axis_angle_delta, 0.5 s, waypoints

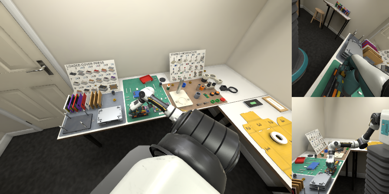R 385 -303 824, -4 7 -100, 49 87 4, 6, tips 18 32 106, 18 63 107, 6 44 74, -10 40 66, -21 39 59. Base. Head -47 49. Camera 49 -62 1505, 45 -48 -76, -73 -69 0

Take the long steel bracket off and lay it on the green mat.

position: 0.1 -0.1 -1.2; rotation: 0.05 -0.02 -1.00 0.1; gripper: 0.7; thumb: 0.0 0.0 0.0; index: 0.0 0.1 0.0; middle: 0.0 0.0 0.0; ring: 0.0 0.0 -0.1; little: 0.0 0.0 0.0
base: 0.0 0.0 0.0
